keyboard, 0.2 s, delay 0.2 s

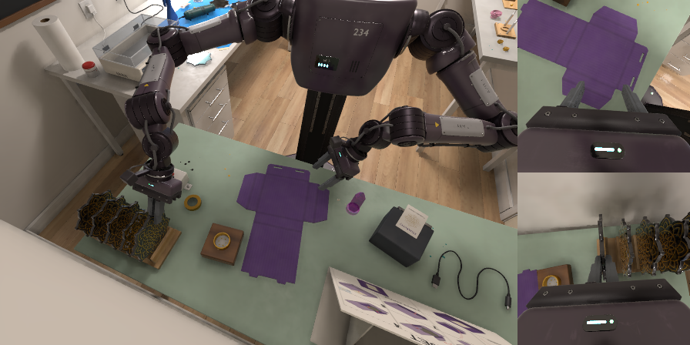R -277 617 285, -22 82 -54, -92 0 39, 7. L 187 663 446, -54 84 -5, -10 0 100, 70. Base. Camera 757, -1 82 57, 100 1 0

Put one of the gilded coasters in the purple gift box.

R> d20 r20 w17 i1 q1 l4 x7
